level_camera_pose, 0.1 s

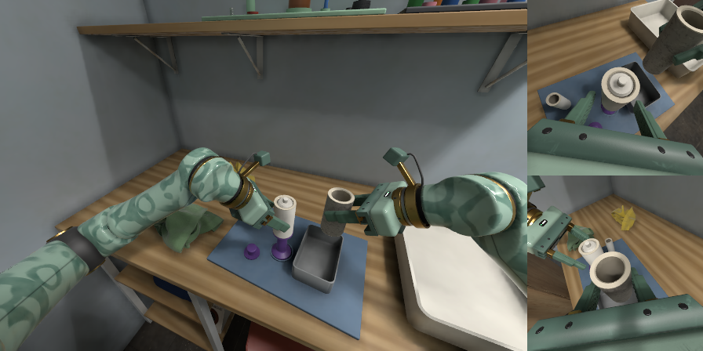R 160 298 309, -58 59 56, 70 0 72, 50. L 30 342 333, 61 74 27, 39 1 -92, 68. Base. Camera 509, 0 56 83, 100 0 0
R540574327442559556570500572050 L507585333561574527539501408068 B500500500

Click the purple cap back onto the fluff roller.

R540574327442559556570499572040 L496588331561574527539501408068
